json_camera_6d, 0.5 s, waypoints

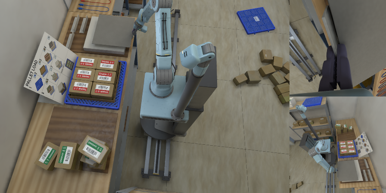R -85 -509 1617, -43 31 85, -90 -26 -36, 2. Base. Camera 1391, 0 -39 -92
{"arm": {"position": [-0.085, -0.509, 1.617], "rotation": [-0.109, 0.914, -0.391, -0.895, -0.261, -0.361], "gripper": 0.002}, "base": [0.000, 0.000, 0.000]}

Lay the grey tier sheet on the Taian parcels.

{"arm": {"position": [-0.085, -0.540, 1.543], "rotation": [-0.109, 0.914, -0.391, -0.894, -0.262, -0.363], "gripper": 0.000}, "base": [0.000, 0.001, 0.000]}
